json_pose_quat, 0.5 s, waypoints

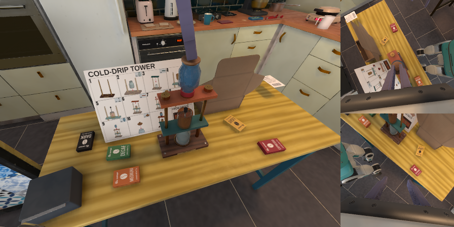R 342 -336 292, 12 17 -98, 82 -57 0, 72. L 486 7 388, 2 -26 -97, -100 -7 0, 14. Base. Head 8 46. Camera 150 11 521, 69 10 -72, 14 -99 0
{"right": {"position": [0.342, -0.336, 0.292], "rotation": [0.050, -0.881, -0.461, -0.091], "gripper": 0.072}, "left": {"position": [0.486, 0.007, 0.388], "rotation": [0.088, 0.724, -0.677, 0.096], "gripper": 0.014}, "base": [0.000, 0.000, 0.000], "head": [0.139, 0.803]}

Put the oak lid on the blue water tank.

{"left": {"position": [0.486, 0.008, 0.383], "gripper": 0.054}, "head": [0.137, 0.803]}
